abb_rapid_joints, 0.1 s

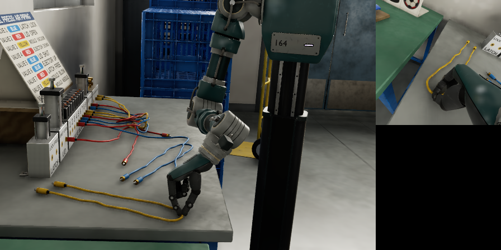R joints 6 12 -25 102 -25 -93 100, 492 -169 13, 25 8 -96, 30 -95 0, 0, tips 17 42 123, 17 52 124, 6 45 63, -10 43 56, -22 42 51. Torso joints 762. Base. Camera 1370 104 492, -92 -28 -28, -31 95 5
MoveAbsJ [5.9,12.3,-25.1,101.9,-25.2,-92.8,99.8], vmax, fine, tool0;
g_MoveTo 0.0;
Set_thumb [16.6,42.1,122.6];
Set_index [17.2,52.4,123.9];
Set_middle [6.4,44.9,62.9];
Set_ring [-9.7,42.9,55.9];
Set_little [-21.9,41.8,51.3];
Set_torso [761.9];
Set_base [0.0,0.0,0.0];

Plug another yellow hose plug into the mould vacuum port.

MoveAbsJ [6.3,13.0,-27.2,101.6,-24.3,-93.7,101.6], vmax, fine, tool0;
Set_thumb [16.3,50.1,119.5];
Set_index [18.6,42.7,119.9];
Set_ring [-9.8,43.1,55.7];
Set_little [-21.5,41.5,51.4];
